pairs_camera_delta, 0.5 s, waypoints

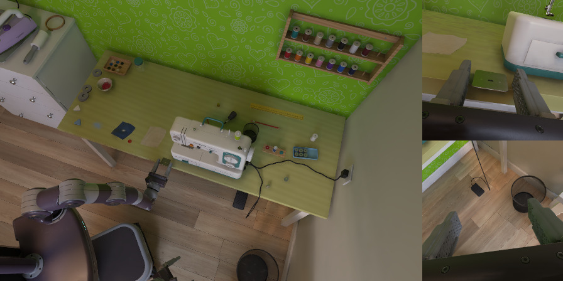R -111 523 1149, 59 -8 81, 56 76 -33, 94. L -248 122 1531, 33 -85 41, 94 30 -14, 59. Base. Camera 1464, -1 -40 -92

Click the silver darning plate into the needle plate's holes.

R: position x=+0 y=+0 z=+0 | L: position x=+0 y=+0 z=-1 rotation rx=-0.1 ry=+0.2 rz=+0.5 grip=-4 | base forward=+0 left=+0 turn_left=+0.0
